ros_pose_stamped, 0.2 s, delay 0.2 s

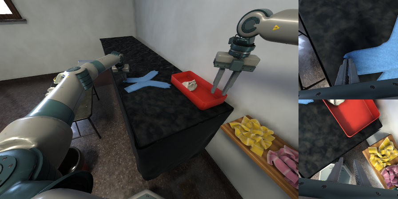R 629 -108 227, 0 0 -100, 5 -100 0, 36. L 845 576 18, 39 14 -91, 40 -92 3, 5. Base. Head 23 41. Camera 133 34 530, 69 29 -66, 39 -92 0
right_pose: {position: {x: 0.6288, y: -0.1080, z: 0.2271}, orientation: {x: 1.000, y: 0.023, z: 0.001, w: 0.001}}
right_gripper: {position: 0.0355}
left_pose: {position: {x: 0.8453, y: 0.5761, z: 0.0176}, orientation: {x: -0.957, y: -0.201, z: -0.209, w: 0.027}}
left_gripper: {position: 0.0049}
base: {forward: 0.0000, left: 0.0000, turn_left: 0.000}
head: {pan: 0.399, tilt: 0.720}

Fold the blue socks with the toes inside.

right_pose: {position: {x: 0.6293, y: -0.1079, z: 0.2269}, orientation: {x: 1.000, y: 0.023, z: 0.001, w: 0.001}}
left_pose: {position: {x: 0.8474, y: 0.5730, z: 0.0148}, orientation: {x: -0.957, y: -0.201, z: -0.208, w: 0.031}}
left_gripper: {position: 0.0062}
base: {forward: 0.0000, left: 0.0000, turn_left: -0.001}
